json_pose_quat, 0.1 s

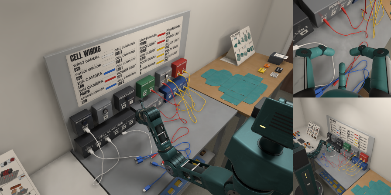R -56 -577 141, -59 -19 -79, -37 93 5, 43, tips 0 -30 137, 26 15 137, -26 15 137. Base. Camera 572 26 976, -56 -57 -61, -72 70 1
{"arm": {"position": [-0.056, -0.577, 0.141], "rotation": [0.324, 0.188, -0.927, 0.039], "gripper": 0.043, "thumb": [0.000, -0.030, 0.137], "index": [0.026, 0.015, 0.137], "middle": [-0.026, 0.015, 0.137]}, "base": [0.000, 0.000, 0.000]}

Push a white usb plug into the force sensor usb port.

{"arm": {"position": [-0.052, -0.576, 0.124], "rotation": [0.181, 0.158, -0.970, -0.039], "gripper": 0.063, "thumb": [0.000, -0.040, 0.148], "index": [0.037, 0.021, 0.150], "middle": [-0.037, 0.021, 0.149]}, "base": [0.000, 0.000, -0.001]}
